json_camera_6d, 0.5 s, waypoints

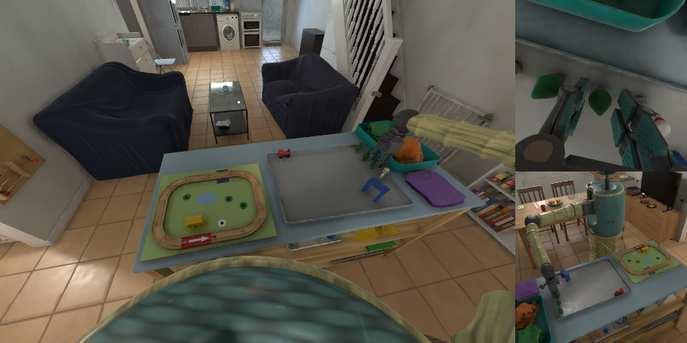R 597 -50 861, 0 68 73, 15 73 -67, 41. Base. Camera 661, 0 -68 -74
{"arm": {"position": [0.597, -0.050, 0.861], "rotation": [0.989, -0.109, 0.103, 0.150, 0.725, -0.672], "gripper": 0.041}, "base": [0.000, 0.000, 0.000]}

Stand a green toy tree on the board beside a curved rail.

{"arm": {"position": [0.596, -0.038, 0.875], "rotation": [0.989, -0.109, 0.103, 0.150, 0.727, -0.670], "gripper": 0.041}, "base": [0.000, 0.000, 0.000]}
